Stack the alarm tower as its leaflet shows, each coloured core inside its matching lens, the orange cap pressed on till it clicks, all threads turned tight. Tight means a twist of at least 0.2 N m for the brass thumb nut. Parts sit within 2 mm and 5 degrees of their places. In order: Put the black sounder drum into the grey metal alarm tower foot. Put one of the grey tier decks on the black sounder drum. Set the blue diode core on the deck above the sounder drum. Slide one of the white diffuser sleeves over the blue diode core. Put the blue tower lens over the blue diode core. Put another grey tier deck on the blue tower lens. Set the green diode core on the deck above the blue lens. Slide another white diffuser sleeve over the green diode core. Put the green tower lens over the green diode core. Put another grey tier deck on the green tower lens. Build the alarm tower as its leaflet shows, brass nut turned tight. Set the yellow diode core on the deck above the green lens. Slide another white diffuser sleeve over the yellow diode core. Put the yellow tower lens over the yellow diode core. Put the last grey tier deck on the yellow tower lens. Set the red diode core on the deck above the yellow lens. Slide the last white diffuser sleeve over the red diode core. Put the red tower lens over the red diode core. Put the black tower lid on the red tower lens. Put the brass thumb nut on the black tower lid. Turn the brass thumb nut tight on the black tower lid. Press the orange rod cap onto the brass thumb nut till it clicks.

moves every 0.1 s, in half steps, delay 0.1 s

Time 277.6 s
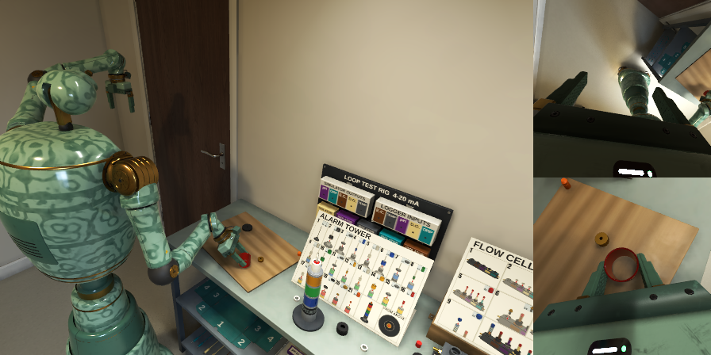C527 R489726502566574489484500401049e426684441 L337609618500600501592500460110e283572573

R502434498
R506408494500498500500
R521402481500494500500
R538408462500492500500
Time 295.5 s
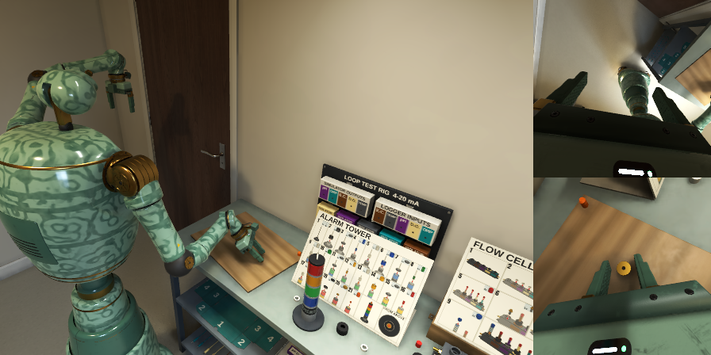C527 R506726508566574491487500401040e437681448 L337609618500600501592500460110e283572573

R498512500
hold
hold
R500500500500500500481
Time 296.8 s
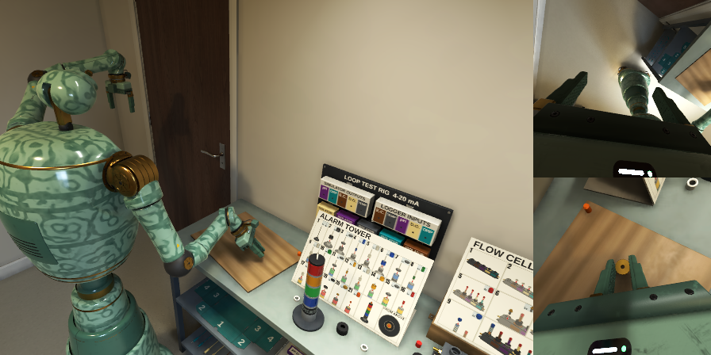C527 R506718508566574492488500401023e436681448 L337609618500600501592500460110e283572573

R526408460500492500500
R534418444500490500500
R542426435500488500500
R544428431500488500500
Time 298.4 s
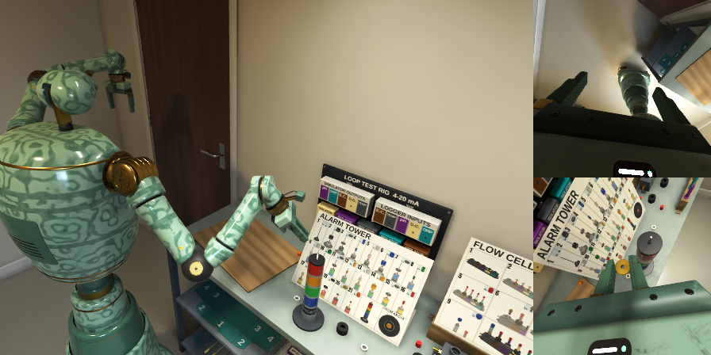C527 R539656454566575493489501401023e457663425 L337609618500600501592500460110e283572573

R547488423e509484489
R533512446
R516524473498502498500
R503518492
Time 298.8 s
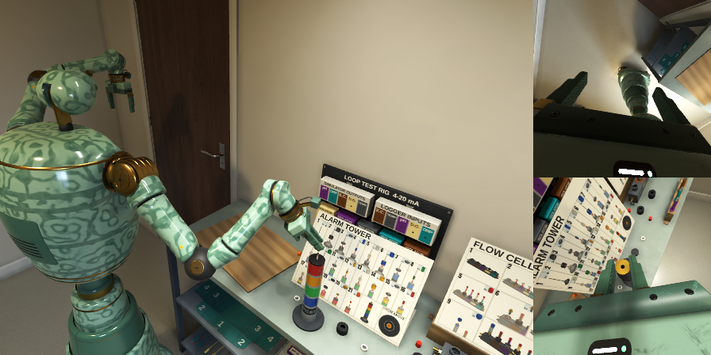C527 R547654441566575492486501401023e459659423 L337609618500600501592500460110e283572573

hold
hold
hold
R500506500
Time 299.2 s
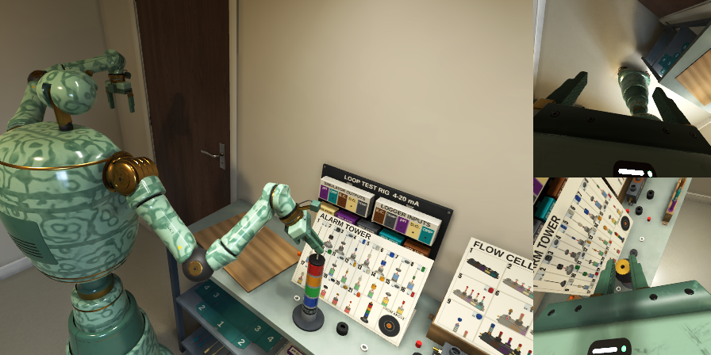C527 R547656440567574490486500401023e458660422 L336609618500600501592500460110e283572573

R500512500
R498516500
R498520500
R500518500
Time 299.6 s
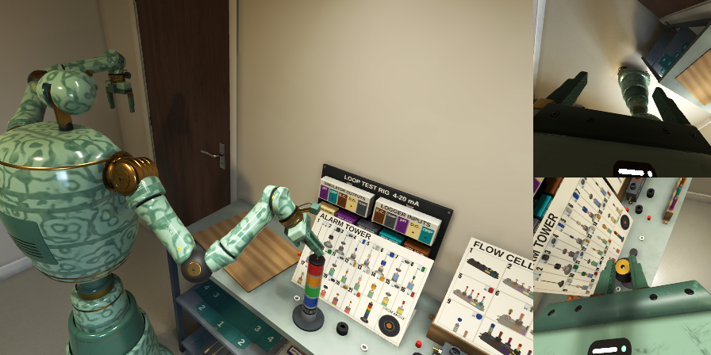C527 R547659440567574490486500401023e457660422 L337609618500600501592500460110e283572573

R500516498
R500512500
R498510500
R498506500
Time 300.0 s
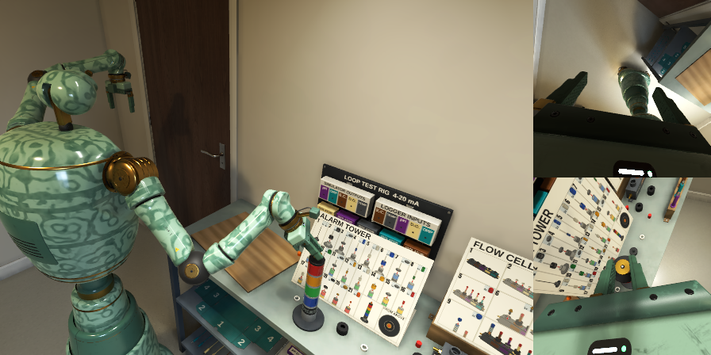C527 R547662440566574490486500401023e456661421 L337609618500600501592500460110e283572573

hold
R500500500
hold
R500500500500500502519
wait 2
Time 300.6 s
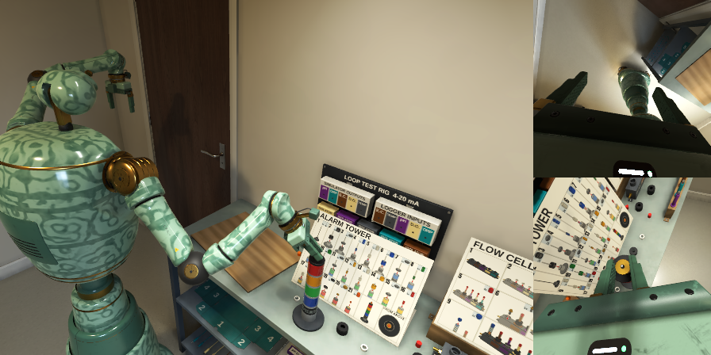C527 R547662440566574490486500401032e455662421 L336609618500600501592500460110e283572573

hold
hold
R500494498500500504500
R500488500503500510500
R498492500503500520500
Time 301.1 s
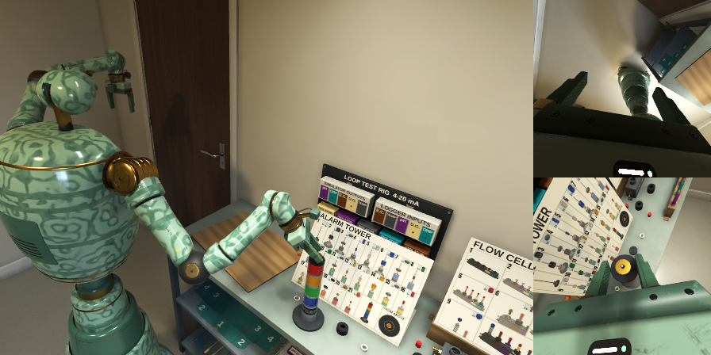C527 R547662440565575490486500401042e456661422 L336609618500600501592500460110e283572573

R498498500504500528500
R496502500504500534500
R496502500506500536500
R496502500506500536500
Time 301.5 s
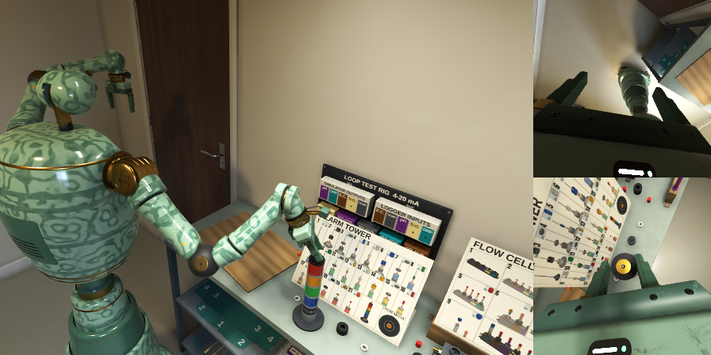C527 R547661441550586493486500401042e463656424 L336609618500600501592500460110e283572573

R496502500504500536500
R496504500504500536500
R496504498504500536500e533434490
R496506498506500536500e531424484
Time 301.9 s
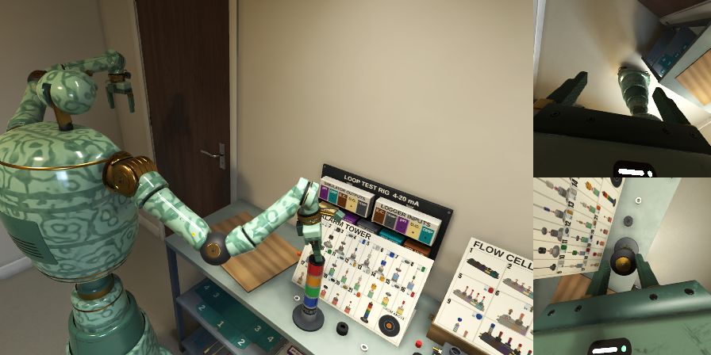C527 R546662441526596496486500401042e471646426 L336609618500600501592500460110e283572573

R496504498506500534500
R496502500504500524500
R496500500503500514500
R498500500501500508500
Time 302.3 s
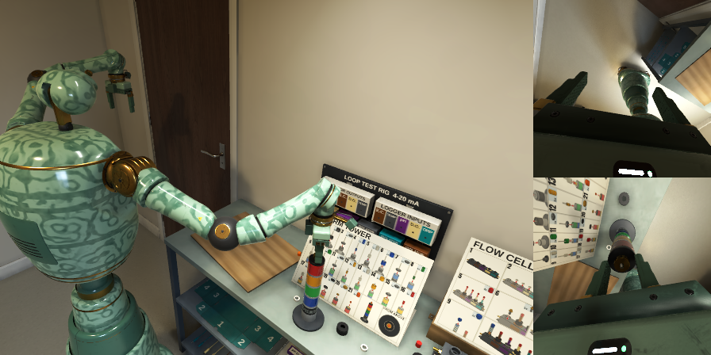C527 R546663441503600500486500401042e477632425 L337609618500600501592500460110e283572573

hold
hold
hold
R500500500502502498493
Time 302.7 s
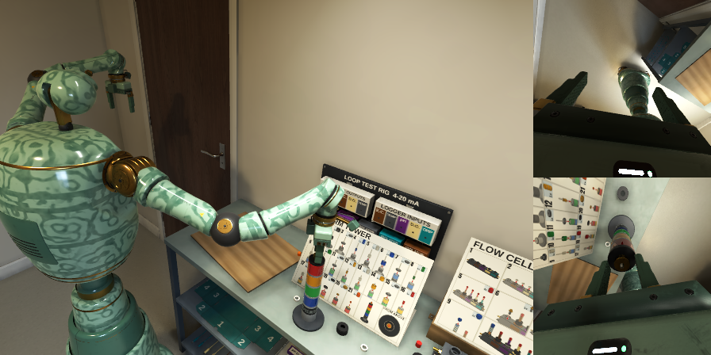C527 R546664441500600500486500401042e478630426 L337609618500600501592500460110e283572573

R498500500
R498498500500500500500
hold
hold
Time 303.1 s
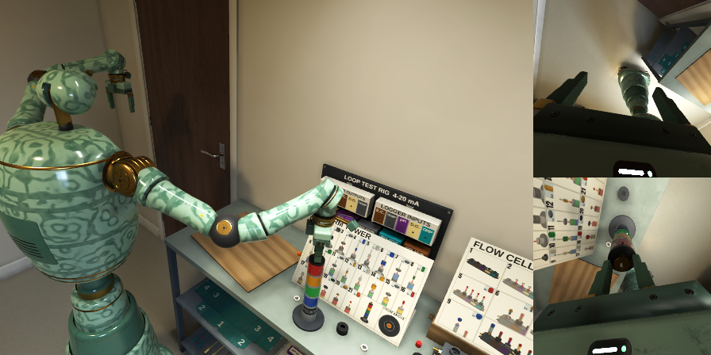C527 R545664441500600500485500401035e478631425 L337609618500600501592500460110e283572573

hold
R500500498500500500484
hold
R498500500
